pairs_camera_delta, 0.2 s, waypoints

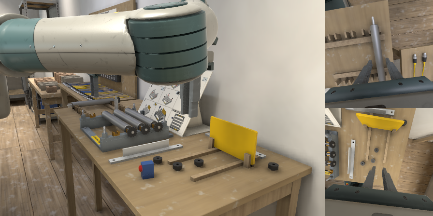R 74 9 712, -1 97 24, 52 21 -82, 26. L -408 -81 1548, -1 97 24, -53 -21 82, 51. Base. Camera 375, 1 -97 -24

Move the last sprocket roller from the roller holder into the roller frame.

R: position x=+0 y=+0 z=+0 | L: position x=-1 y=+26 z=+4 | base forward=+0 left=+0 turn_left=+0.0
